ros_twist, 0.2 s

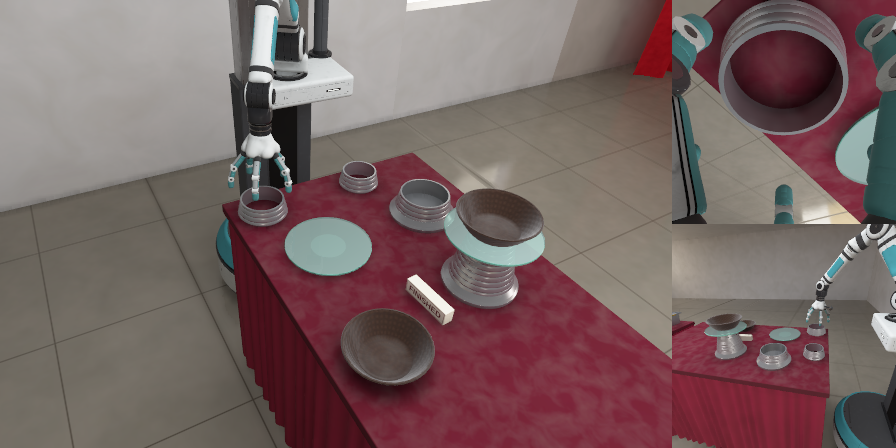R 500 -261 111, 11 -7 -99, 99 9 11, 154, tips 0 -85 146, 81 -26 147, 50 69 146, -50 68 147, -81 -26 146. Base. Camera 1663 -649 945, -68 37 -63, 45 89 5

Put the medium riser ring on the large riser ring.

twist: {linear: {x: -0.009, y: 0.002, z: -0.119}, angular: {x: 0.00, y: 0.00, z: 0.00}}
gripper: {position: 0.154}
thumb: {thumb_x: 0.000, thumb_y: 0.000, thumb_z: 0.000}
index: {index_x: 0.000, index_y: 0.000, index_z: 0.000}
middle: {middle_x: 0.000, middle_y: 0.000, middle_z: 0.000}
ring: {ring_x: 0.000, ring_y: 0.000, ring_z: 0.000}
little: {little_x: 0.000, little_y: 0.000, little_z: 0.000}
cmd_vel: {linear: {x: 0.000, y: 0.000}, angular: {z: 0.00}}
